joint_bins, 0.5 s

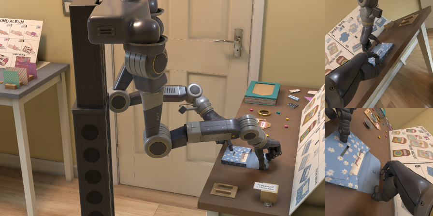R joints -49 15 48 84 20 -60 -67, 509 -55 0, 26 -6 -96, 53 84 9, 23, tips 17 20 106, 16 74 107, 6 44 74, -10 40 66, -22 39 60. L joints 18 -21 -11 107 44 -61 -69, 358 87 7, 17 -19 -97, -66 71 -26, 0, tips 32 -78 94, 29 -110 121, 5 -40 64, -10 -38 58, -22 -38 54. Torso joints 630. Base. Camera 100 -1560 857, 2 92 -38, 100 -2 -1

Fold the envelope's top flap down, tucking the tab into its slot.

128 138 132 124 115 114 120 69 128 127 128 128 129 129 128 128 128 128 128 128 128 128 128 128 128 128 128 128 128 128 2 128 128 128 128 128 128 128 128 128 128 128 128 128 128 128 128 128 128 128
